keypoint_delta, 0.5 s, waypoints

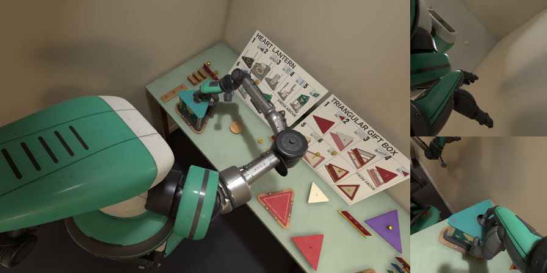R 81 819 505, -9 98 -17, -94 -3 34, 18, tips 17 23 107, 17 69 107, 7 45 65, -10 42 58, -22 42 52. L -417 705 348, -51 -54 67, -60 78 17, 96, tips 15 12 123, 21 -106 124, 4 -106 125, -13 -107 122, -28 -104 102. Base. Camera 945, 9 92 39, 99 -10 0

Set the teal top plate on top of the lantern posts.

R501500499505501499494501503t499495500i499505500m500500502r500499502l501499500 L500500500t500500500 B500500500
